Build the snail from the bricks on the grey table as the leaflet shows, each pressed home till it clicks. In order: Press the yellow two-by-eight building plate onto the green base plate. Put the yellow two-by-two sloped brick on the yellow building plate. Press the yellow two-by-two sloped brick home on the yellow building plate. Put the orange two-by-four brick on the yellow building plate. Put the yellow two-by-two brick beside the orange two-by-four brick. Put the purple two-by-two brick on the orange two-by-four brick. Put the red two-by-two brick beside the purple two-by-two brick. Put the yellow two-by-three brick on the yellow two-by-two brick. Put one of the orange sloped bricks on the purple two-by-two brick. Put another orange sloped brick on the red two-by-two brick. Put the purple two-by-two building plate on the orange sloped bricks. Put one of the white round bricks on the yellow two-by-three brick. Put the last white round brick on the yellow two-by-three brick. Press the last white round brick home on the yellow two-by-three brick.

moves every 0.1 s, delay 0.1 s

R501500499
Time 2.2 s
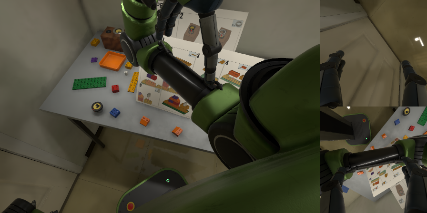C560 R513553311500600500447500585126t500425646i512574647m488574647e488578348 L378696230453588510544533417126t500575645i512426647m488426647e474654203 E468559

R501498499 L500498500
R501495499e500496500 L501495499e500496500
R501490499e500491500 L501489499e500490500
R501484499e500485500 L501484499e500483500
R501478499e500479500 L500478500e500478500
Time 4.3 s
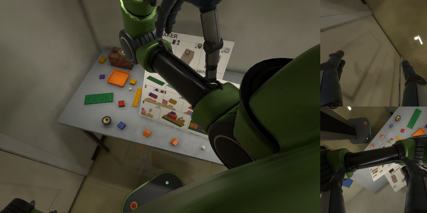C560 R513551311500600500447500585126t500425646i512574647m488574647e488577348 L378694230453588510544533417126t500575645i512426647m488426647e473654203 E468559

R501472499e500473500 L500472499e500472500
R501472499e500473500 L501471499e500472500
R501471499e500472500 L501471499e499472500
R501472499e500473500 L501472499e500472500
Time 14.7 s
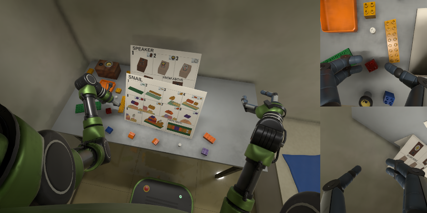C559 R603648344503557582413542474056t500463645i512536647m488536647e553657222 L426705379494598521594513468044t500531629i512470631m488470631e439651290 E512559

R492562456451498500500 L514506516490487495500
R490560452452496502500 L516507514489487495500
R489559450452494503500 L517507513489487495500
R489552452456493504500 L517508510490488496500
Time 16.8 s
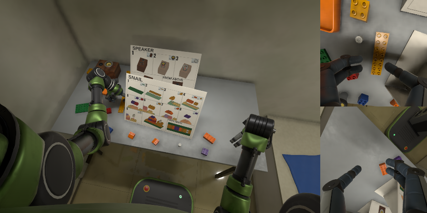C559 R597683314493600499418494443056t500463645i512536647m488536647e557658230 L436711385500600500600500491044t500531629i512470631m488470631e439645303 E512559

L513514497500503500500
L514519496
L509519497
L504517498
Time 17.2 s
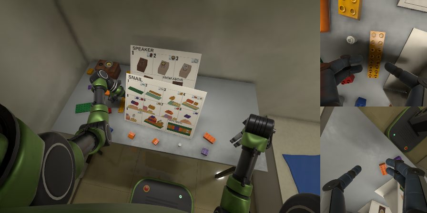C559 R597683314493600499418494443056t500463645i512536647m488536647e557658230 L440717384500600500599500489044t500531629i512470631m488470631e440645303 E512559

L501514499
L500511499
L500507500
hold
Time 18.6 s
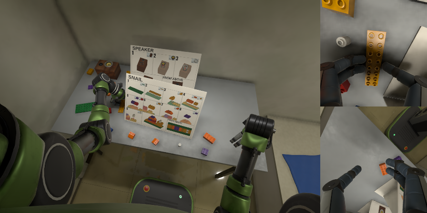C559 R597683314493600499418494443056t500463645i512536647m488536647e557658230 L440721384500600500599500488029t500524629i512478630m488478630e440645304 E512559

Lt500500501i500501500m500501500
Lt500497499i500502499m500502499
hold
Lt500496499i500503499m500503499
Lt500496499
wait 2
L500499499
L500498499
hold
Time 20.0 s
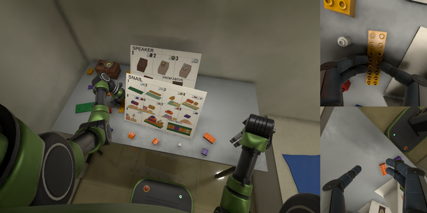C559 R597683314493600499418494443056t500463645i512536647m488536647e557658230 L440720384500600500599500488022t500520628i512481630m488481630e440645304 E512559

L501498499t500497499i500504499m500504499
L501498499t500496499
L501497499
L500497499t500494497i500504498m500504498
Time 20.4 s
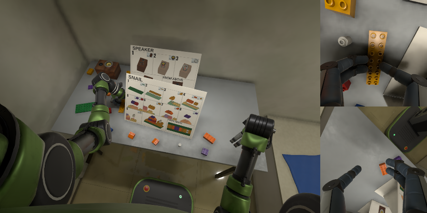C559 R597683314493600499418494443056t500463645i512536647m488536647e557658230 L440720384500600500599500488021t500520629i512482630m488482630e440645304 E512559

Li500505498m500505498
L500498499t500493497i500506498m500506498
L500498499
L500497499t500492496m500507497
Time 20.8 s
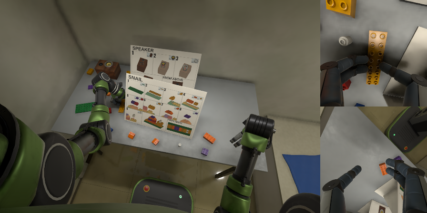C559 R597683314493600499418494443056t500463645i512536647m488536647e557658230 L440719384500600500599500488020t500519629i512482631m488482631e440645303 E512559

Lt500492496i500507497m500507497
L500496499t500491496i500508497m500508497
L500493499
L499482500500499500500t500490495i500508496m500508496
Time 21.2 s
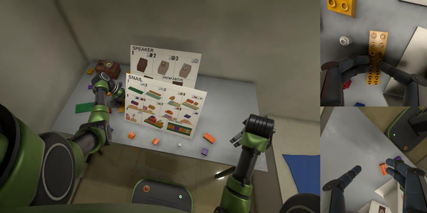C559 R597683314493600499418494443056t500463645i512536647m488536647e557658230 L440719384500600500599500488017t500518628i512483631m488483631e440645303 E512559

L495471501500496501500
L483466503500485504500
L468467504501473507500
L457474503500461509500
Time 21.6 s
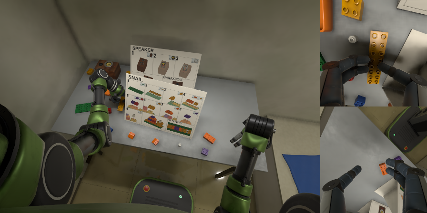C559 R597683314493600499418494443056t500463645i512536647m488536647e557658230 L436709385496600500600504501017t500518628i512483630m488483631e439646301 E512559

L451481501500454509500
L450486497499450507500
L451489494500448505500
L453493492500447503500
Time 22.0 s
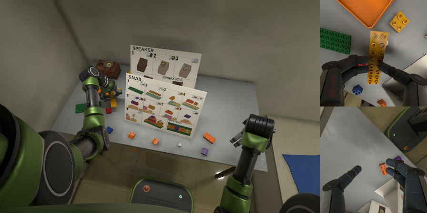C559 R597683314493600499418494443056t500463645i512536647m488536647e557658230 L422704385489599496589511545017t500518628i512483630m488483631e437648296 E512559

L454495491502447501500
L454498491503447500500
L454501490505448499500
L453504490507448498500i500508496m500509496
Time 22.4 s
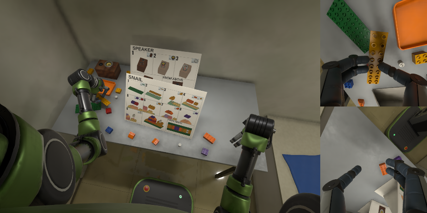C559 R597683314493600499418494443056t500463645i512536647m488536647e557658230 L405703382493599491542511590017t500518628i512483630m488483631e435650292 E512559

L454508490508450497500
L460519490509457497500
L469528492508466498500
L481532494506479499500
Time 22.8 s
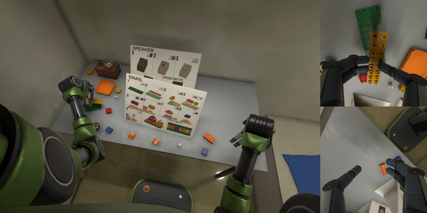C559 R597683314493600499418494443056t500463645i512536647m488536647e557658230 L393707380499600497497503600017t500518628i512483630m488483631e434652287 E512559

L491530497
L497520498
L500510499501499501500
hold
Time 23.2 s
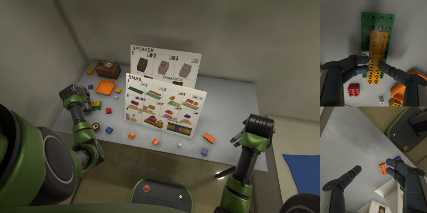C559 R597683314493600499418494443056t500463645i512536647m488536647e557658230 L389716379500600501484499599017t500518628i512483630m488483631e433652286 E512559

hold
L500499499
hold
L501499499500499500500
L503500498501498500500
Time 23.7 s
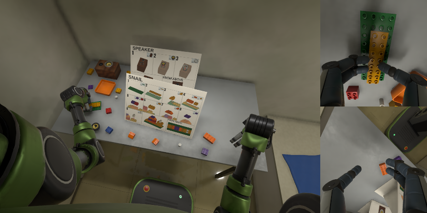C559 R597683314493600499418494443056t500463645i512536647m488536647e557658230 L389716379500600501484499599018t500518629i512483630m488483631e434652286 E512559

L503501497502497500500
L503502497
L502502498
L501502499
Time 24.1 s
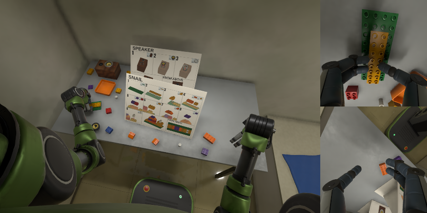C559 R597683314493600499418494443056t500463645i512536647m488536647e557658230 L390717379500600503481497598018t500518628i512483630m488483631e434653284 E512559

L501502499
L501503499
L501505499
L501507499
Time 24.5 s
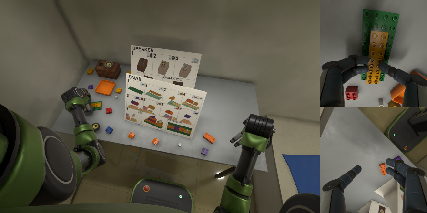C559 R597683314493600499418494443056t500463645i512536647m488536647e557658230 L390717379500600504481496598018t500518628i512483631m488483631e434653285 E512559

L500508499
L501508499
hold
hold
L501503499t500493497i500507497m500508496
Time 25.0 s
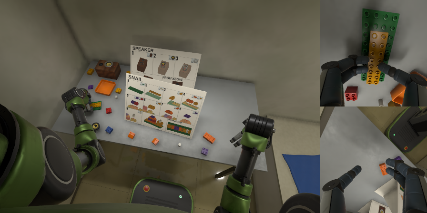C559 R597684315493600499418494443056t500463645i512536647m488536647e556658231 L389718380499600504481496598018t500517628i512483630m488482631e434653285 E512559

L501499498t500498499i500503499m500503499
Lt500501500i500499500m500499500
L501498499t500502500i500498500m500498500
Lt500504500i500496500m500496500
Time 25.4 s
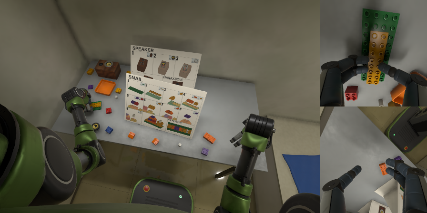C559 R597683314493600499418494443056t500463645i512536647m488536647e557658230 L390717379500600503481497598019t500518627i512482630m488482631e435653284 E512559

Lt500505500i500495500m500495500
Lt500511501i500490500m500489500
L500499499i500491500m500491500
Lt500507502
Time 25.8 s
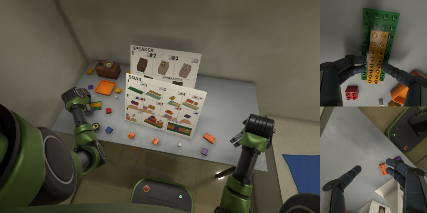C559 R597683314493600499418494443056t500463645i512536647m488536647e557658230 L390717379500600503481497598037t500528628i512474630m488473631e435653284 E512559

Lt500503501
L500497500499500500500
L500494502498500500500
L500493503497500500500
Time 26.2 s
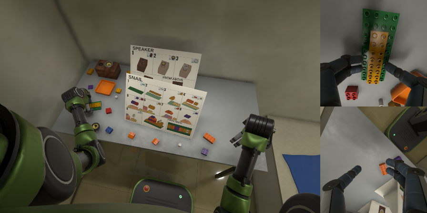C559 R597683314493600499418494443056t500463645i512536647m488536647e557658230 L390716379500600502481498598043t500530629i512471630m488471631e434652285 E512559

hold
hold
L500498500
hold
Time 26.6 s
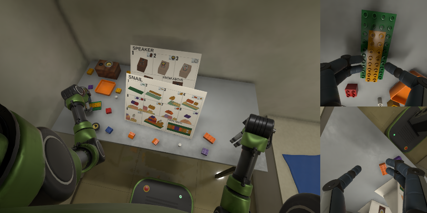C559 R597683314493600499418494443056t500463645i512536647m488536647e557658230 L390716380500600500481500598043t500530629i512471630m488471631e434652286 E512559

hold
L501499500t500495500i500505500m500505500
hold
Lt500495500m500505500
L500500499t500495500i500505500m500505500
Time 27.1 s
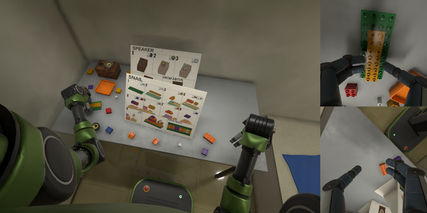C559 R597683314493600499418494443056t500463645i512536647m488536647e557658230 L390716380500600500481500598034t500526629i512475630m488475631e434652287 E512559

Lt500495500i500505500m500505500
Lt500495500m500505500
Lt500495500i500505500m500505500
Lt500495500i500505500m500505500
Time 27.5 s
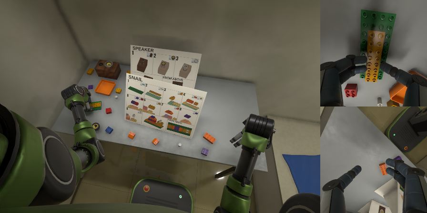C559 R597683314493600499418494443056t500463645i512536647m488536647e557658230 L390716380500600500481500598023t500520629i512480630m488480631e434652287 E512559

Lt500495500m500505500
L501500499t500495500i500505500m500505500
Lt500495500i500505500m500505500
Lt500495500m500505500
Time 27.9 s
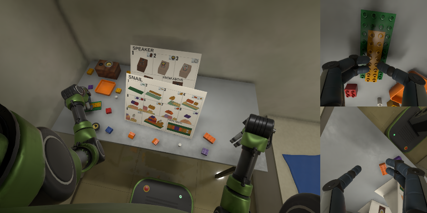C559 R597683314493600499418494443056t500463645i512536647m488536647e557658230 L390716380500600500481500598010t500513629i512486630m488487631e434652287 E512559

L500503499t500495500i500505500m500505500
L500506499t500501500i500505500m500505500
L500509499m500505500
L501512499i500504501m500504501
